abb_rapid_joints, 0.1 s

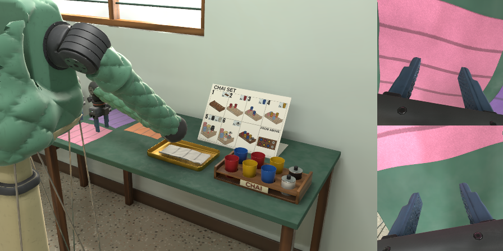R joints 42 16 -74 107 44 -102 -6, 557 131 851, 3 -1 -100, 100 -7 3, 55. L joints 72 63 -107 121 62 -66 -28, 571 313 853, 3 0 -100, 100 -7 3, 55. Torso joints 824. Base. Camera -855 -1087 1626, 82 42 -39, 46 -89 1
T_ROB_R: MoveAbsJ [42.3,15.5,-74.4,107.4,43.6,-102.0,-6.0], vmax, fine, tool0;
T_ROB_R: g_MoveTo 55.1;
T_ROB_L: MoveAbsJ [72.1,62.6,-107.1,120.9,62.2,-66.0,-28.4], vmax, fine, tool0;
T_ROB_L: g_MoveTo 55.1;
Set_torso [824.0];
Set_base [0.0,0.0,0.0];

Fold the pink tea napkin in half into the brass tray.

T_ROB_R: MoveAbsJ [42.5,11.1,-74.8,102.5,43.5,-101.1,-6.1], vmax, fine, tool0;
T_ROB_L: MoveAbsJ [73.0,65.5,-108.5,118.5,64.6,-64.0,-33.9], vmax, fine, tool0;
Set_base [0.1,0.2,0.0];
